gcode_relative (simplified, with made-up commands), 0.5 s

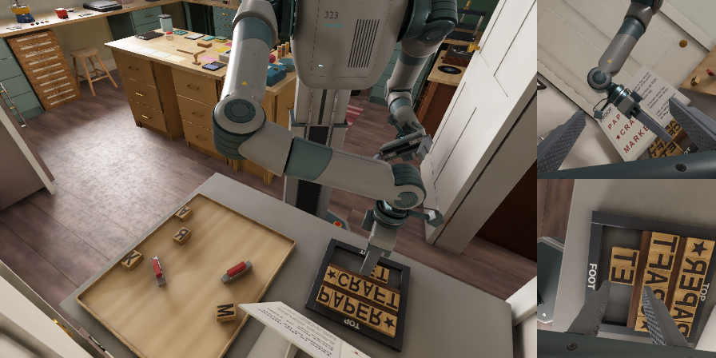R 570 42 908, 0 0 -100, 90 -43 0, 49. L 360 130 1059, 83 -54 15, -32 -67 -67, 128. Base. Camera 968 -223 1530, -75 1 -66, 0 100 2

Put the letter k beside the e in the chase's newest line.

T1 G91 G1 X-5.8 Y-131.4 Z12.0 A0.1 B-0.1 C-1.0 S48.8
T2 G91 G1 X0.0 Y-0.8 Z0.1
